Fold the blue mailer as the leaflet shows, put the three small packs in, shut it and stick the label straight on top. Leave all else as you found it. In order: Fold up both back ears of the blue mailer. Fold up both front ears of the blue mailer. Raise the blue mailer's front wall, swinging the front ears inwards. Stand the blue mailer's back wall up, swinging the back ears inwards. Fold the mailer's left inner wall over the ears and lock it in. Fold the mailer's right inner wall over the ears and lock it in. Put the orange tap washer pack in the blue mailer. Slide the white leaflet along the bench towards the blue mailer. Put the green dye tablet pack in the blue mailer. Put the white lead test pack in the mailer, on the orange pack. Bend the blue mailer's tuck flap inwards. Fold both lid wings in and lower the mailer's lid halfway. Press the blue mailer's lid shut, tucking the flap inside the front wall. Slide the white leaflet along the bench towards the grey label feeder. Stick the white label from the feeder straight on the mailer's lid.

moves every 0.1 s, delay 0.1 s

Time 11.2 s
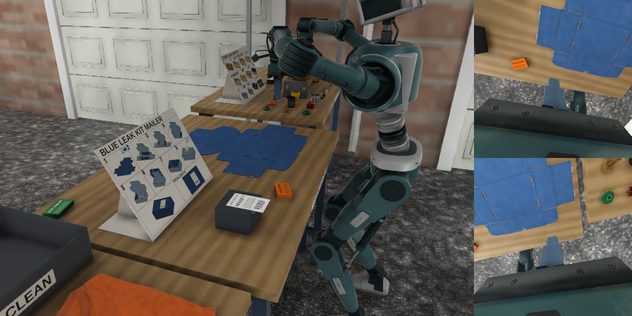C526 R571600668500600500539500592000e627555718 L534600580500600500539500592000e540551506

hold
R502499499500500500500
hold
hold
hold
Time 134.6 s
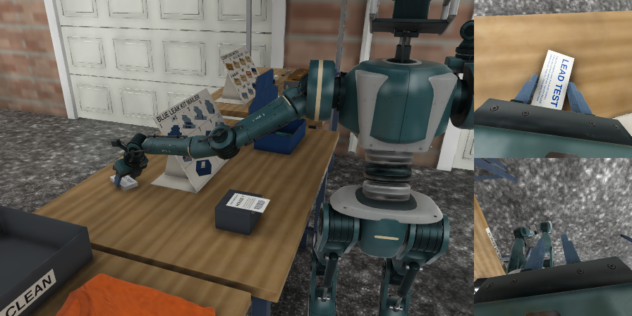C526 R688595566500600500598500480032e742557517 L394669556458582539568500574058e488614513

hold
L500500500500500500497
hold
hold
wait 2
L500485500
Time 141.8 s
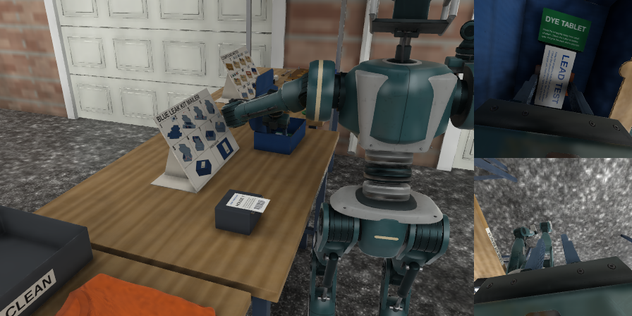C526 R688595566500600500598500480032e742557517 L544665642511596524591500458064e497609566

hold
L500489500
L500470500
L500455501
L500452500
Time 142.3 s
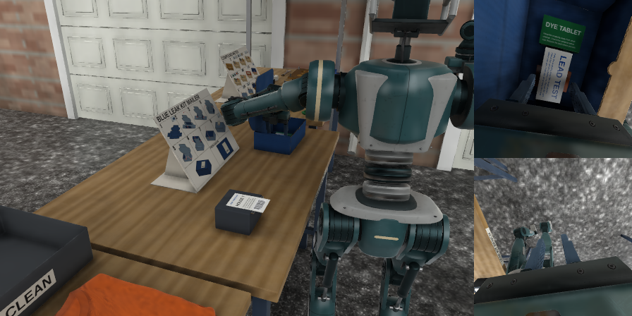C526 R688595566500600500598500480032e742557517 L544659642511596524591500458067e496607566

L502453493
L507454483
L511454475
L512454471
L512455472
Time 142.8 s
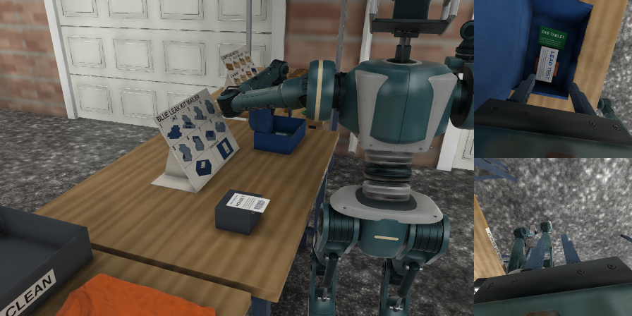C526 R688595566500600500598500480032e742557517 L547631634511596524591501458067e493599567

L512454472e498484503
L512454472
L511455471e501483507
L509465477e502484507
L504483489e499491502
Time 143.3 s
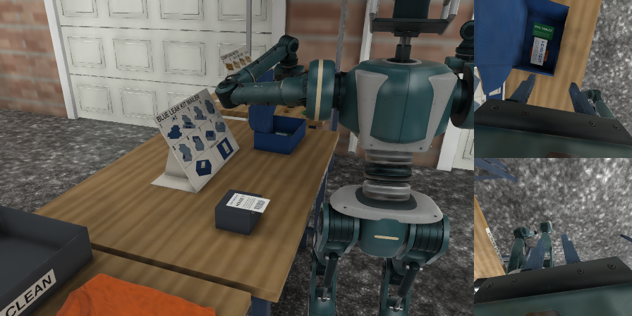C526 R689595566500600500598500480032e742557517 L552607619510596525591501458067e492591568

hold
hold
hold
hold
L501500501
hold
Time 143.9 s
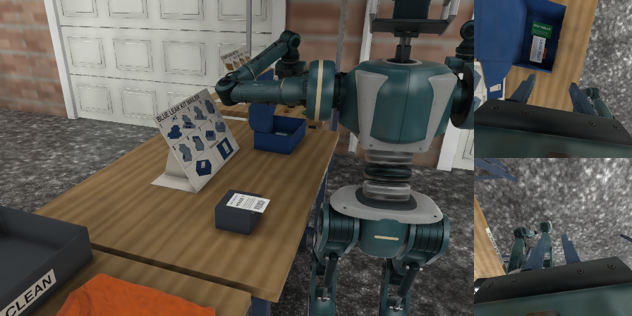C526 R689595566500600500598500480032e742557517 L553605617510596524591500458067e492588569

L501500501
hold
hold
hold
B500499502
B502497506
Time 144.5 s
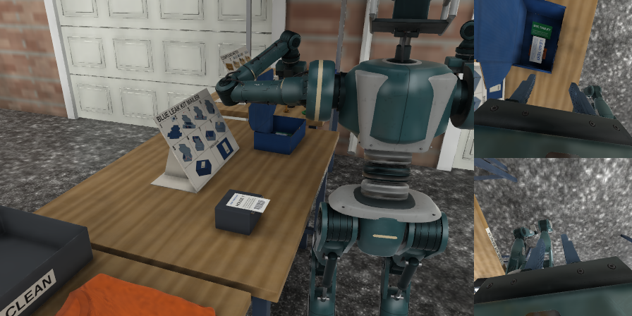C526 R688595566500600500598500480032e742557517 L553605618510597524591500458067e492589570

B504494512
B507491518
B509487524
B512484531
B514481537
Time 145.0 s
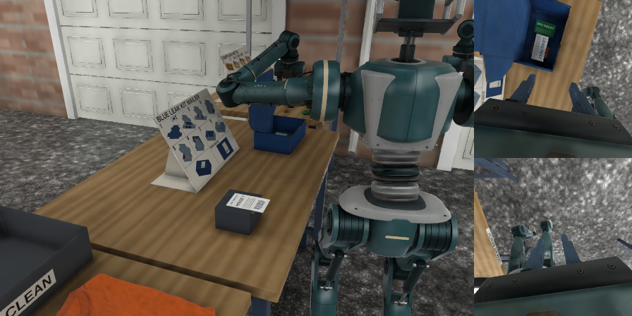C526 R689595573500600500599500487032e745557525 L551605616509596525593500464067e493589565

B516478542
B517476546
B520473552
B522472556
B524469561
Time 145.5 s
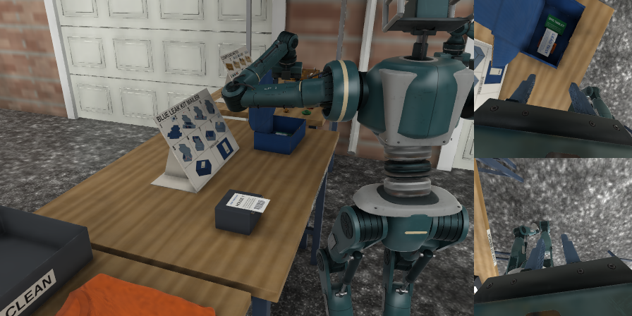C526 R690595593500600500600500504032e753557554 L547604612505596526598500481067e498589552

B525468564
B526466566
B527465569
B527464571
B528464573
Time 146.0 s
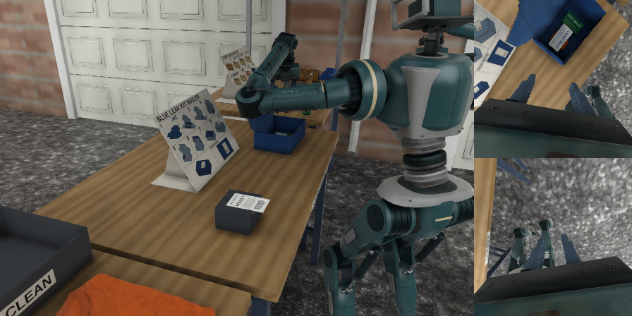C526 R685595622500600500596500529032e756557599 L541604604498596526600500506067e509589535

B529463574
B530463574
B530462575
B529463574
B528464572
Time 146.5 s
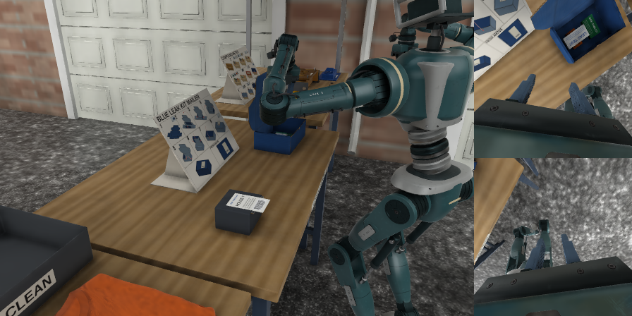C526 R673595649500600500586500552032e746557648 L538604596492596525595500531067e526589519

B528464572
B527465569
B526466567
B524469562
B522471558
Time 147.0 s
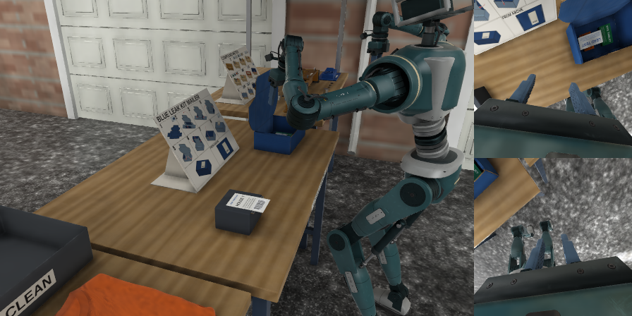C526 R653595672500600500569500572032e723557691 L537604586485596522584500555067e546589508

B521472555
B519474550
B518476546
B515479540
B513483534
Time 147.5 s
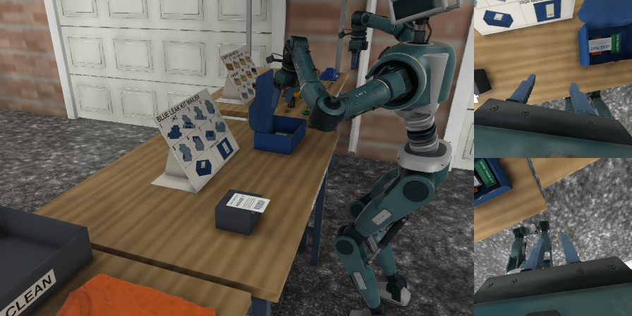C526 R633595687500600500552500586032e700557719 L538605578481596518570500571067e562589504

B511486529
B508488523
B506491516
B504494510
hold
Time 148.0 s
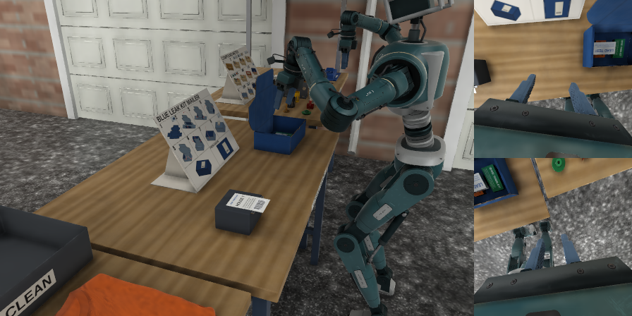C526 R624595692500600500544500590032e686557731 L539604575479596516563501577067e570589503

hold
hold
hold
hold
R482515495500500501497 L492499518497512500497e485497517
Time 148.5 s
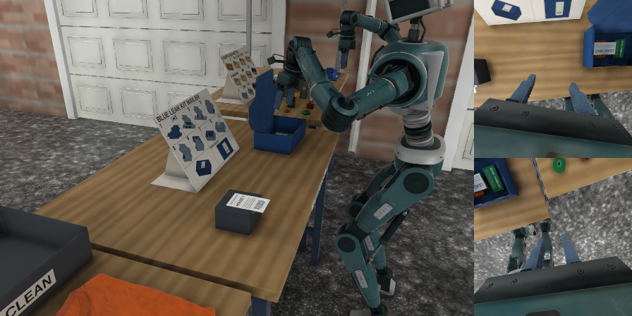C526 R624595692500600500544500590032e685557732 L539605574479597516563500577067e571589503

R463529490501500502500 L485497535493524499500e471492536
R454536489501499503497 L480497542492528499500e469485543
R454536489501499503500 L480497542492529499497e474479541
R457535488501500504497 L482496540493529499500e479474538
R456535488501500504500 L481496541494529499500
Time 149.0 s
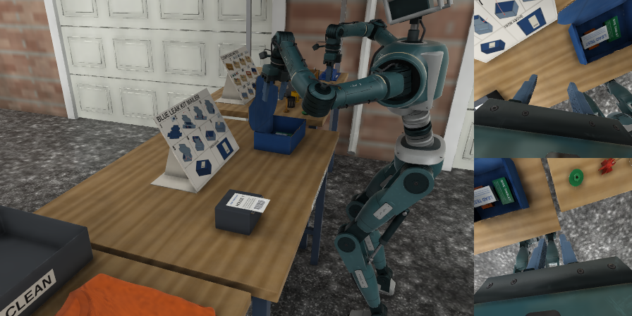C526 R606609688497600502543500590026e669556731 L532603591487598512588506547061e559583520

R455536488501499504497 L481497541494528499500e486476542
R455536488501499503500 L481497541494529498497e489474545
R455536488501499504497 L480495540495529498500e492479548
R455536488501500504500 L481497541496529497497
R455535488502500504497 L481497541496529497500
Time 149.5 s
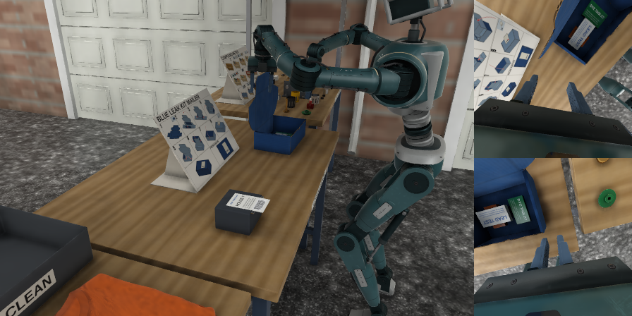C526 R580630682491600504542500591017e646561725 L521601615496600504599504489055e552570545

R458533489 L482497539496528497500
R474521493501499502497 L488498524498517499500
L496500508499506500500
R499500499500500501497
hold
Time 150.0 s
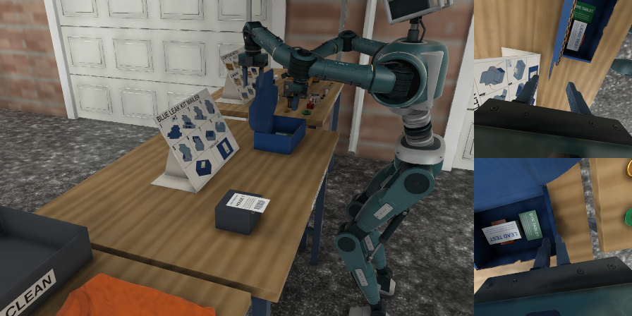C526 R567641678488599506541499591008e632567718 L515600628501600499591499458055e553566567

R499500501500500501497
hold
R500500500500500500500
hold
L500501500
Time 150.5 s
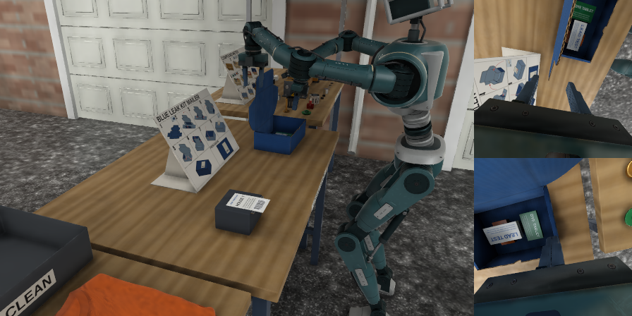C526 R566641678487599506542500591000e632567718 L515600628501600500591499458055e553566567

hold
hold
hold
R500510500 L509505519501500501500
R500521500e496507498 L517509537501500502494
R500523501 L520508544
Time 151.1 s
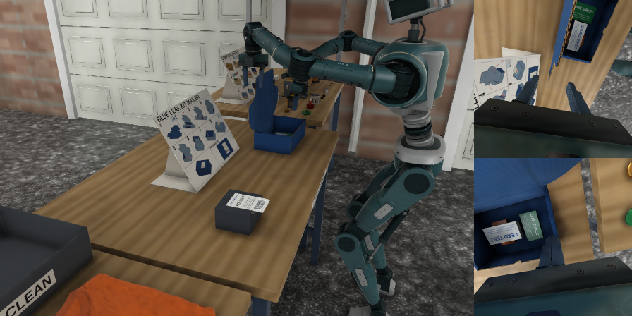C526 R566641678487599506542500591000e632568718 L515600628500600500591499459055e553567568

R499518501 L517505539500500501491
R500514499 L516503535
R500512499 L514503532
R500507500 L509501521
R500507501
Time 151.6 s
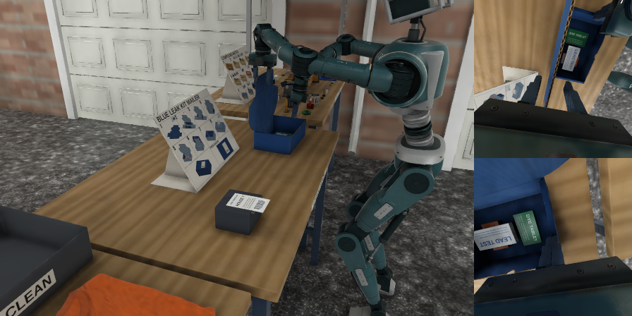C526 R566651678487599506542500591000e630572717 L526604651498600500591502458045e558567585

hold
L499501500500500499460
L499501501500500499460
L499501500500500500460
L499500500500500500467
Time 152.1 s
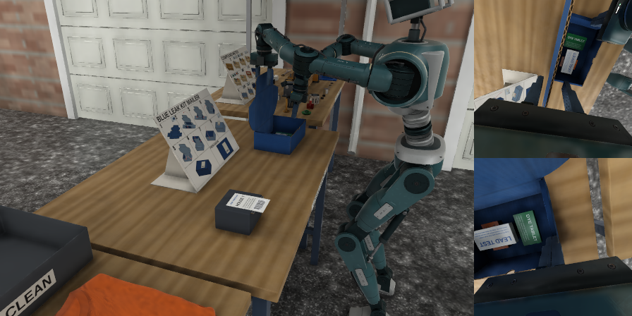C526 R566651678487599506542500591000e630572717 L527604653499600500591501458033e559567587

hold
hold
hold
hold
hold
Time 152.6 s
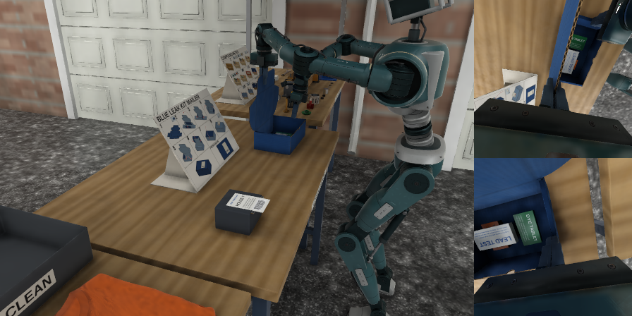C526 R566651678487599506542500591000e630572717 L527604653499600501591501458002e559567587

hold
hold
hold
L498501501
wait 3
L501502500504500509500
L503502499508500518500e485503463
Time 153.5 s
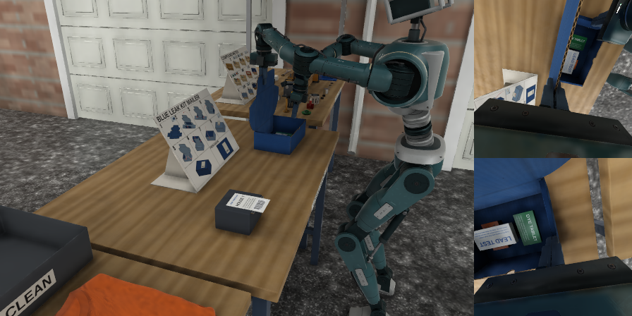C526 R566651678487599506542500591000e630572717 L527603653497600501591503459002e559567587

L504504498509500521500
L504504498509500522500
L503505499510500523500
L502506499510500524500
L501506499509500523500
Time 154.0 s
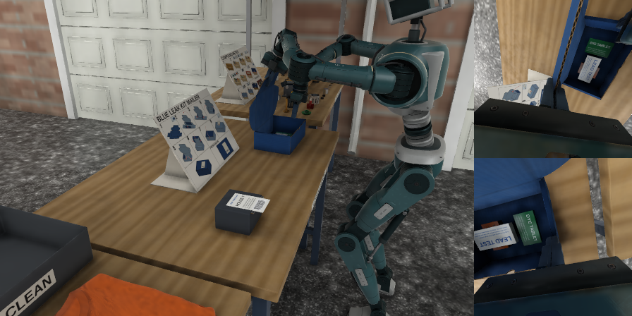C526 R566651678487599506542500591000e630572717 L529604651463591517583541462002e553569569

L501506499509500523500
L499507500509500524500
L497508501509500523500e499507493
L496508501509499523500
L496508501509499522500
